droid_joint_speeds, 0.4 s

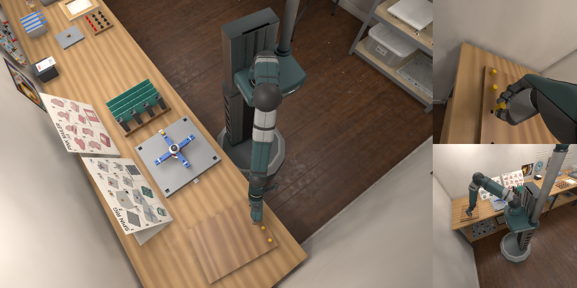R joints 31 53 102 -12 0, 578 -288 861, 0 0 -100, 86 -51 0, 7, tips 15 35 124, 24 57 126, 6 56 125. Torso joints 720. Base. Camera 728 -453 2100, -41 10 -90, 40 91 -8

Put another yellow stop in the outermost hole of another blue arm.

[0.00, -0.10, 0.04, 0.06, 0.00, 1.00, 0.001, -0.003, 0.002, 0.000, 0.000, 0.000, 0.000, 0.000, 0.000, 0.000, 0.000, 0.000, 0.000]
